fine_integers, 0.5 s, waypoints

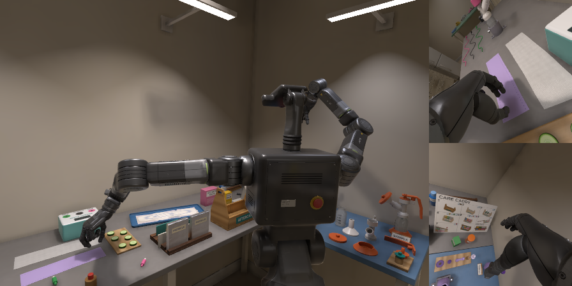R 480 -292 563, 0 0 -100, 100 0 0, 96, tips 15 -12 123, 21 106 124, 4 106 125, -13 107 122, -28 104 102. L 157 751 55, 0 0 -100, 58 -82 0, 29, tips 15 -25 124, 24 -69 125, 6 -68 125, -10 -40 66, -21 -40 59. Base. Camera -797 386 597, 98 -13 -13, -13 -99 3
48043,-29181,56306,-22189,-22194,2,9600,1498,-1203,12307,2111,10563,12424,396,10632,12533,-1253,10667,12163,-2814,10435,10223,15664,75146,5514,29924,9546,57,2890,1514,-2453,12400,2386,-6857,12496,581,-6829,12536,-965,-4023,6588,-2087,-3957,5918,0,0,0

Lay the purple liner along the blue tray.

48065,-29170,56302,-22183,-22184,7,9600,1492,-1200,12307,2112,10562,12425,393,10631,12533,-1256,10666,12164,-2816,10434,10224,16061,74707,1306,29870,9671,37,2889,1521,-2408,12445,2385,-6776,12495,582,-6769,12492,-974,-3994,6646,-2063,-3957,5916,0,6,-1
